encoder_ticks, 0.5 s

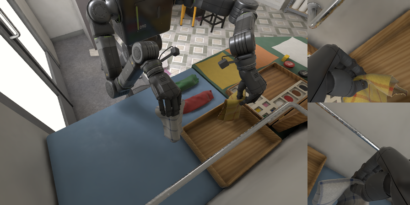R joints 38 11 -16 123 -2 -92 21, 548 -180 231, 45 -3 -89, 89 -7 45, 0, tips 15 37 125, 21 51 126, 4 49 126, -13 47 121, -27 49 109. L joints 88 28 -82 85 49 -73 61, 627 105 171, 7 0 -100, -100 0 -7, 0, tips 16 -37 126, 22 -53 126, 3 -50 127, -13 -47 122, -28 -49 109. Torso joints 266. Base. Camera 740 -373 663, -50 29 -82, 53 85 -2
2478,2176,1867,3444,2024,999,2288,0,15,37,125,21,51,126,4,49,126,-13,47,121,-27,49,109,3044,2368,1120,3020,2605,1215,2738,0,16,-37,126,22,-53,126,3,-50,127,-13,-47,122,-28,-49,109,266,0,0,2048

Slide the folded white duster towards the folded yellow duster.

2468,2169,1854,3487,2009,964,2294,0,15,47,122,20,44,124,4,46,124,-13,47,121,-27,49,109,3052,2401,1107,3082,2611,1202,2766,0,17,-59,118,21,-42,122,4,-42,123,-13,-47,122,-27,-50,109,265,18,-8,2049
